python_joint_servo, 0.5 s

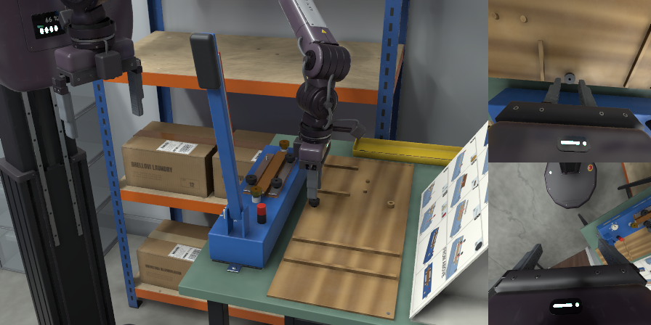R joints 151 12 -119 139 -37 31 -145, 267 -32 325, 0 0 -100, 0 100 0, 110. L joints 42 79 -76 103 -59 -16 -43, 347 398 45, 0 0 -100, 48 -88 0, 34. Torso joints 834. Base. Camera 1037 -448 676, -65 60 -46, 69 72 -3
right.servo_j([2.638, 0.216, -2.083, 2.419, -0.641, 0.537, -2.526])
right.gripper.move(0.110)
left.servo_j([0.727, 1.372, -1.322, 1.803, -1.022, -0.274, -0.742])
left.gripper.move(0.034)
torso.move(0.834)
base.move(0.000, 0.000, 0.000)

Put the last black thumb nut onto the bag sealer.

left.servo_j([0.697, 1.331, -1.341, 1.746, -0.970, -0.285, -0.775])
